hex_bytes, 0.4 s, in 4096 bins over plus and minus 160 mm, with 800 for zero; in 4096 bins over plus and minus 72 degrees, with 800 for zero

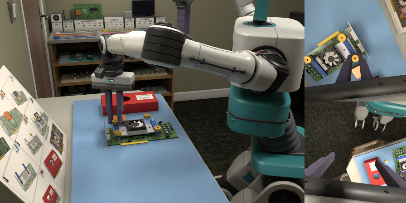R 124 267 1227, 0 100 0, -26 0 -97, 128. L -123 487 920, 0 100 0, -98 0 18, 20. Base. Camera 1393, 0 41 91, 100 0 0

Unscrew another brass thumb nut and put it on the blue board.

8008008008008008000008027F67FF7FF800697BF7800800800
